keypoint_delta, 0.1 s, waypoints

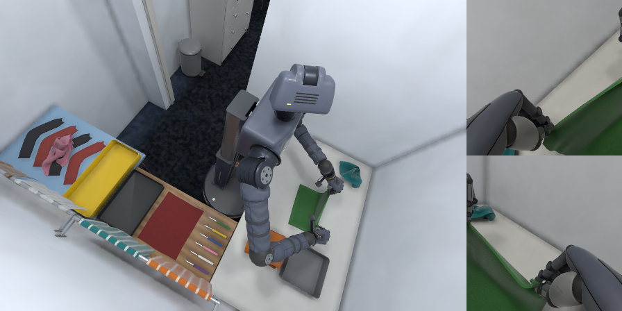R 629 1184 58, 25 92 32, 96 -20 -18, 0, tips 16 40 125, 22 53 126, 4 49 126, -12 47 122, -27 49 109. L 727 1158 265, 20 97 -15, -77 25 59, 0, tips 14 -47 122, 22 -49 125, 3 -48 126, -12 -47 122, -28 -49 109. Base. Camera 2085, 11 92 38, 99 -12 0

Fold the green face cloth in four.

R493500504498501497499501498t506545471i495471485m501484491r500500500l500500500 L487503507505498495506497496t508463474i496526486m502514491r500499500l500500500 B500500500
